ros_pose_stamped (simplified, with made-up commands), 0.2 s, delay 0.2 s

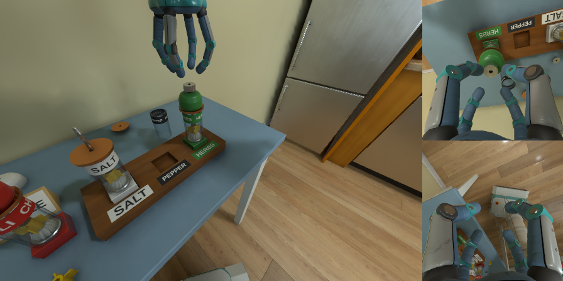R 296 -414 1125, -1 0 -100, -80 59 1, 49, tips 0 -31 123, 32 0 123, 0 31 123, -32 0 123. L 456 -36 1054, -1 -1 -100, -90 43 0, 39, tips 0 26 123, 26 0 122, 0 -27 123, -26 0 123. Base. Head -13 42. Camera 158 -18 1128, 73 -16 -67, -22 -98 0
right_pose: {position: {x: 0.2959, y: -0.4138, z: 1.1245}, orientation: {x: 0.450, y: -0.893, z: -0.003, w: 0.005}}
right_gripper: {position: 0.0494}
right_thumb: {thumb_x: 0.0000, thumb_y: -0.0313, thumb_z: 0.1228}
right_index: {index_x: 0.0315, index_y: 0.0000, index_z: 0.1232}
right_middle: {middle_x: 0.0000, middle_y: 0.0315, middle_z: 0.1232}
right_ring: {ring_x: -0.0315, ring_y: 0.0000, ring_z: 0.1232}
left_pose: {position: {x: 0.4562, y: -0.0361, z: 1.0536}, orientation: {x: 0.532, y: -0.847, z: 0.001, w: 0.005}}
left_gripper: {position: 0.0391}
left_thumb: {thumb_x: 0.0000, thumb_y: 0.0260, thumb_z: 0.1231}
left_index: {index_x: 0.0260, index_y: 0.0000, index_z: 0.1225}
left_middle: {middle_x: 0.0000, middle_y: -0.0266, middle_z: 0.1230}
left_ring: {ring_x: -0.0256, ring_y: 0.0000, ring_z: 0.1232}
base: {forward: 0.0000, left: 0.0000, turn_left: 0.000}
head: {pan: -0.221, tilt: 0.731}

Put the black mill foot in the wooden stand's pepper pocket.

right_pose: {position: {x: 0.2960, y: -0.4138, z: 1.1245}, orientation: {x: 0.450, y: -0.893, z: -0.003, w: 0.005}}
right_gripper: {position: 0.0498}
right_thumb: {thumb_x: 0.0000, thumb_y: -0.0314, thumb_z: 0.1229}
right_index: {index_x: 0.0318, index_y: 0.0000, index_z: 0.1233}
right_middle: {middle_x: 0.0000, middle_y: 0.0318, middle_z: 0.1233}
right_ring: {ring_x: -0.0318, ring_y: 0.0000, ring_z: 0.1233}
left_pose: {position: {x: 0.4568, y: -0.0366, z: 1.0662}, orientation: {x: 0.532, y: -0.847, z: 0.001, w: 0.005}}
left_gripper: {position: 0.0399}
left_thumb: {thumb_x: 0.0000, thumb_y: 0.0265, thumb_z: 0.1232}
left_index: {index_x: 0.0269, index_y: 0.0000, index_z: 0.1235}
left_middle: {middle_x: 0.0000, middle_y: -0.0274, middle_z: 0.1229}
left_ring: {ring_x: -0.0268, ring_y: 0.0000, ring_z: 0.1229}
head: {pan: -0.222, tilt: 0.729}
